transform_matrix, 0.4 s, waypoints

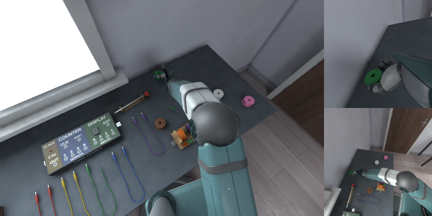R 124 762 63, -52 68 -51, 85 36 -38, 43, tips 15 16 125, 20 74 125, 4 74 125. Base. Head 72 63. Camera -40 233 735, 14 43 -89, 95 -32 0
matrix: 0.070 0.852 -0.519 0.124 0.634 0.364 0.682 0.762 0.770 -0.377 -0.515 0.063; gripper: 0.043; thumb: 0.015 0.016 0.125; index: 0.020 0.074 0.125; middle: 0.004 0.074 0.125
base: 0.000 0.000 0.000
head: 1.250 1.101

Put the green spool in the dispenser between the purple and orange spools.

matrix: 0.362 0.776 -0.516 0.126 0.840 -0.032 0.541 0.708 0.403 -0.630 -0.664 0.078; gripper: 0.028; thumb: 0.016 0.029 0.123; index: 0.021 0.067 0.124; middle: 0.004 0.069 0.124
base: 0.000 0.000 0.001
head: 1.249 1.101
